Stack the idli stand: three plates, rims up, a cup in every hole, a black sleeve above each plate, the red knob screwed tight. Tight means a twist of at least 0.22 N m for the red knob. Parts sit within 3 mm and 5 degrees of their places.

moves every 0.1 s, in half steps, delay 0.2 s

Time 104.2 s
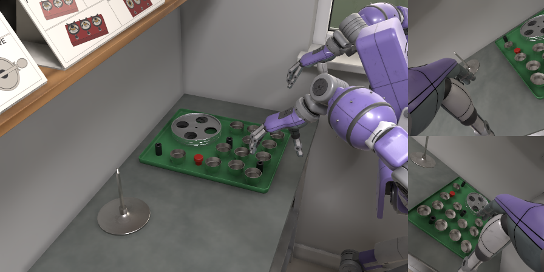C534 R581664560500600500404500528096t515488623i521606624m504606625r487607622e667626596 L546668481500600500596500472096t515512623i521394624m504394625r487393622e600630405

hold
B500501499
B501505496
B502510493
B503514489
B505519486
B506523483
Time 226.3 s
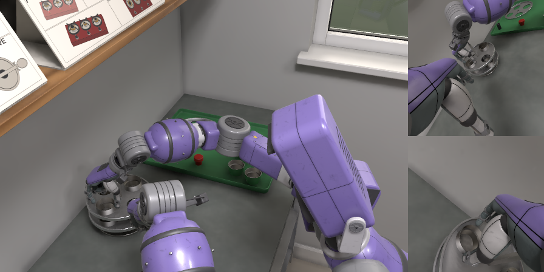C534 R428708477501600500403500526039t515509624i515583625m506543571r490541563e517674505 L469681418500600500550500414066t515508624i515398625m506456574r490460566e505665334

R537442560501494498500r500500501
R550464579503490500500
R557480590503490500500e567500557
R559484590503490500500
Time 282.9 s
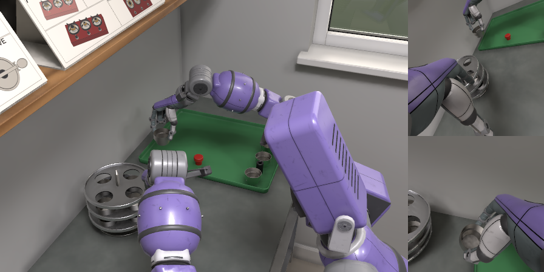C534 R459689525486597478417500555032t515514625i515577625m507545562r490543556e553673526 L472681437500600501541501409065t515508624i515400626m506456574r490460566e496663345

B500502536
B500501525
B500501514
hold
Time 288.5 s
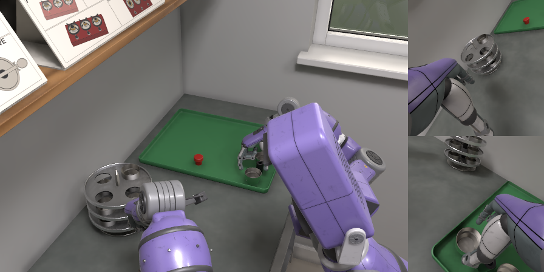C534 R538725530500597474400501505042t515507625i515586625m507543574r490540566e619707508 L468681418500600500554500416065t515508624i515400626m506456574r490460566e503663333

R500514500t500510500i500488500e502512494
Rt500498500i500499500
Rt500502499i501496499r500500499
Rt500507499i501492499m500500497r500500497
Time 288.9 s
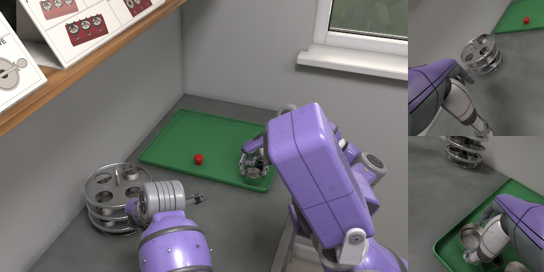C534 R538728530499597474400501505033t515512625i514578626m507543574r490540566e620709507 L468681418500600500554500416065t515508624i515400626m506456574r490460566e503663333

Rt501511499i502490499
Rt501511499i501491499m500500497r500500497
Rt501513499i501488499m500500497r500500497
Rm500500497
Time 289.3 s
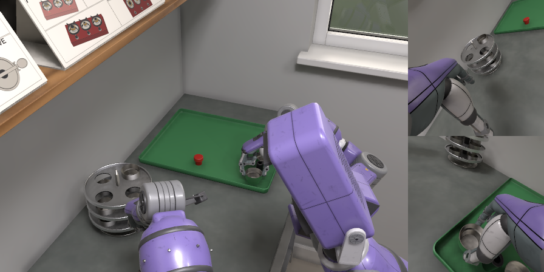C534 R538728530499597474400501505032t515513624i515577625m507543571r490541563e620709507 L468681418500600500554500416065t515508624i515400626m506456574r490460566e503663333

R500496500m500500497r500500497
R500478500i501488498m500500497r500501497
R498456499
R489430491m500500497r500501497e483478522
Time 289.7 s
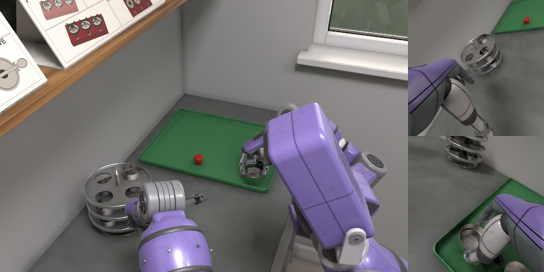C534 R538725530500597474400501505032t515513624i515577626m507543567r490541559e619708507 L468681418500600500554500416065t515508624i515400626m506456574r490460566e503663333

R474416482500502500500
R446430462500504500500
R424454448500506500500m500501498r500501499
R413468439500506500500e454474535
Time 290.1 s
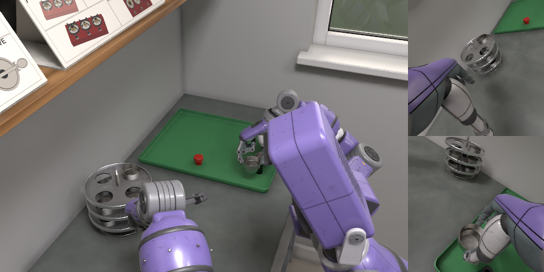C534 R532711525499597474400501506032t515513624i515577625m507543564r490542557e614702513 L468681418500600500554500416065t515508624i515400626m506456574r490460566e503663333

R411472438500506500500e446474536
R413472439499506502500e436474536
R413472437499508502500
R413472437499508502500
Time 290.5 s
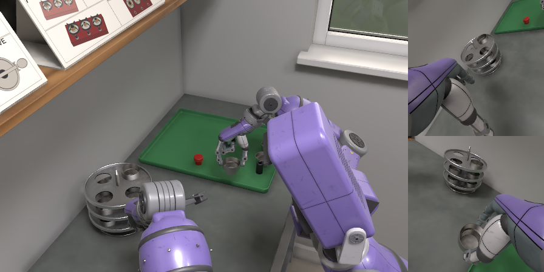C534 R513704512498597474401501511032t515513624i515577625m507544563r490543556e602695521 L468681418500600500554501416065t515508624i515400626m506456574r490460566e503662333

R413470439499506502500
R411472438500506500500
R412474441502506501500
R409474441500506503500
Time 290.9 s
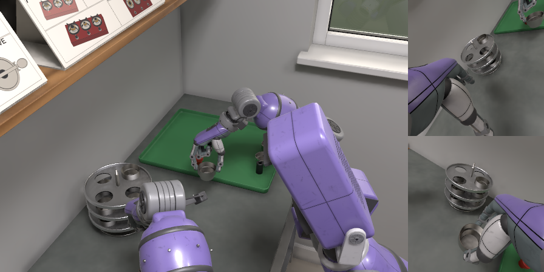C534 R495698499497597474401501516032t515513624i515577625m507544563r490543556e583687527 L468681418500600500554500416065t515508624i515400626m506456574r490460566e503663333

R408474446499508502500
R406478452500508500500
R399482457500506500500
R396484461500504503500e399472474 Le500500500
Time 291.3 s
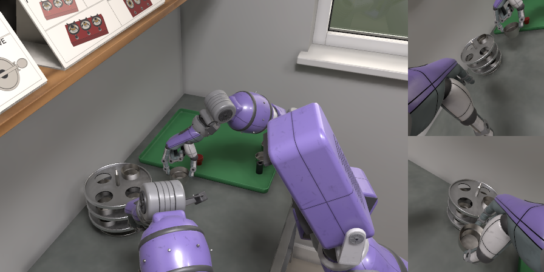C534 R475693487496597475402501521032t515513624i515577625m507544563r490543556e560681526 L468681418500600500554500416065t515508624i515400626m506456574r490460566e503663333

R397486470e408474468
R394488476e408476461
R394496483e416480457
R395496489
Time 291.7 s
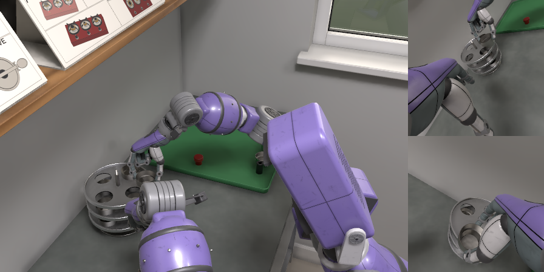C534 R452690479495597475403501522032t515513624i515577625m507544563r490543556e538676519 L468681418500600500554500416065t515508624i515400626m506456574r490460566e503663333

R400498495
R418500497
R444500500
R475498503
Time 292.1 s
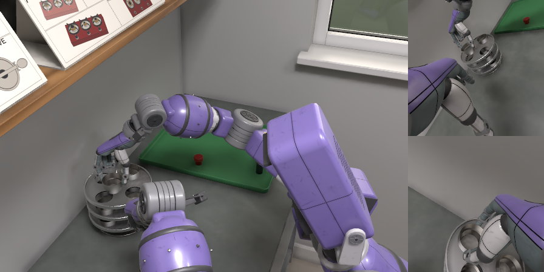C534 R431690476496597475402501522032t515513624i515577625m507544563r490543556e522673508 L468681418500600500554500416065t515508624i515400626m506456574r490460566e503663333

hold
R500500503
hold
hold
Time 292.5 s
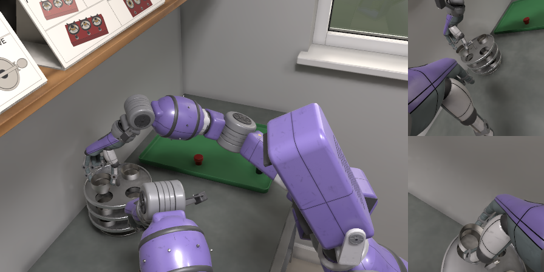C534 R428689477495597475403500522032t515513624i515577625m507544563r490543556e520672507 L468681418500600500554500416065t515508624i515400626m506456574r490460566e503663333

hold
R502518501
R500538503
R500544503
R499534502t501510499i500491499
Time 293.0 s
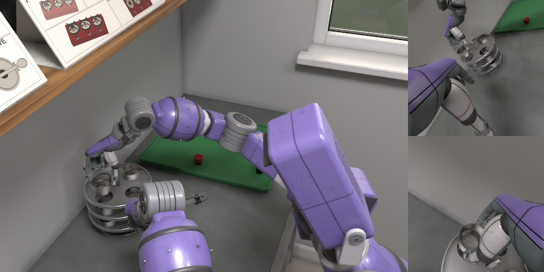C534 R428694477495597475403500522032t515513624i515577625m507544563r490543556e521674508 L468681418500600500554500416065t515508624i515400626m506456574r490460566e503663333

R500530500t500503500i500497500
R500526500t500499500i500501500
R502516501t500498500i501501500
Rt500498500i500502500
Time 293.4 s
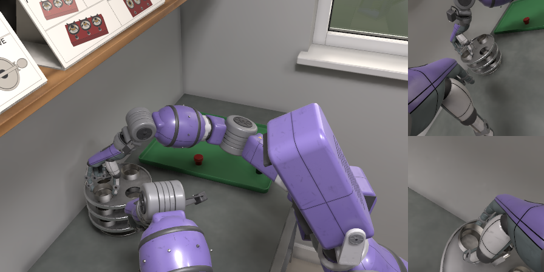C534 R428701477495597475403500522035t515512624i515578626m507544563r490543556e522677509 L468681418500600500554500416065t515508624i515400626m506456574r490460566e503663333

R501500498t500498500i500502500
Rt500497500i500503500
Rt500499500i500504500m500499503r500499502
Rm500499506r500499505
R500498500t500501500m500499508r500499505
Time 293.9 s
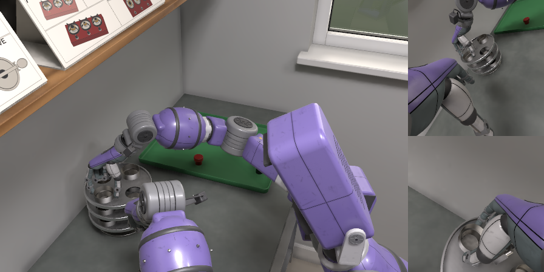C534 R428701477494597475403500522039t515509624i515581626m507544563r490543556e522678509 L468681418500600500554500416065t515508624i515400626m506456574r490460566e503663333

R500480500m500500506r500499506
R500458503t500498500i500503500m500500505r500499505e498474493
R512438514501500498500r500499504e501468496
R529432531504500498500m500500502
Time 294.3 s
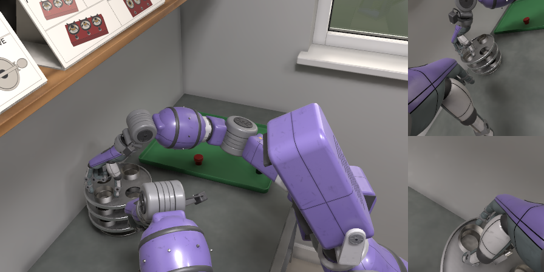C534 R428698477495597475403500522039t515510624i515583626m507543571r490541563e522675509 L468681418500600500554500416065t515508624i515400626m506456574r490460566e503663333

R551454552506500499500r500500501
R564482571507498498500m500500501
R572500577507498498500
R576504575508498499500
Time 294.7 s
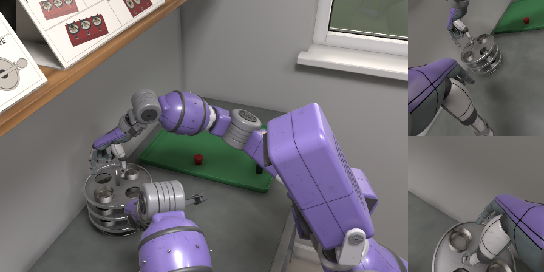C534 R436687485495597478403500522042t515507624i515586626m507543573r490540565e529673513 L468681418500600500554500416065t515508624i515400626m506456574r490460566e503663333

R578508569510498497500
R580512563508498496500
R586518559508498496500
R589522555508498496500
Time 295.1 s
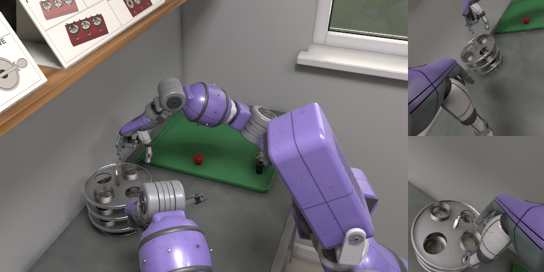C534 R454689503497599485402500521042t515507624i515586626m507543574r490540566e544677522 L468681418500600500554500416065t515508624i515400626m506456574r490460566e503663333

R591524549507498498500
R592526544508498499500
R594528543510498497500
R591528543508498496500e587526502 Le500498500
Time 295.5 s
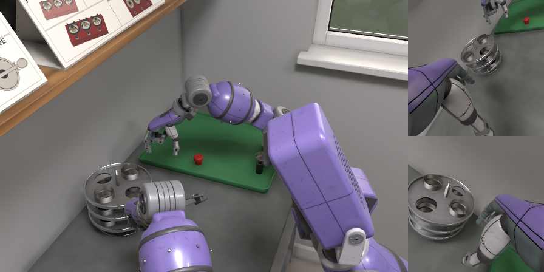C534 R471693513497599490402499520042t515507624i515586626m507543574r490540566e564682527 L468681418500600500554500416065t515508624i515400626m506456574r490460566e503663333

R591530543507498498500e586530497
R590530540507498498500e587528489
R594530543508498496500e586526484
R594528543508498496500e583528479
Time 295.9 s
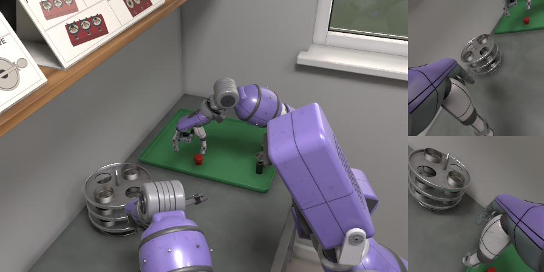C534 R491700523498600496402499518042t515507624i515586626m507543574r490540566e583688527 L468681418500600500554500416065t515508624i515400626m506456574r490460566e503663333

R591528543507498498500e582530473
R591528543507498498500e575528470
R594530543508498496500e574530464
R592528542510498497500e569530460
